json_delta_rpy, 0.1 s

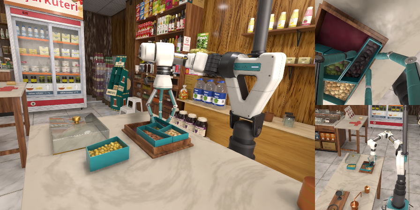R 419 -158 46, 0 2 -100, -100 -3 0, 46, tips 0 -36 200, 22 15 198, -21 15 198. Base. Camera 801 405 277, -52 -82 -23, -85 53 6

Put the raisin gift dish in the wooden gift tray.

{"arm": {"grip": 0.39, "thumb": {"thumb_x": 0.0, "thumb_y": 1.5, "thumb_z": 0.0}, "index": {"index_x": 2.9, "index_y": 1.3, "index_z": 0.1}}}
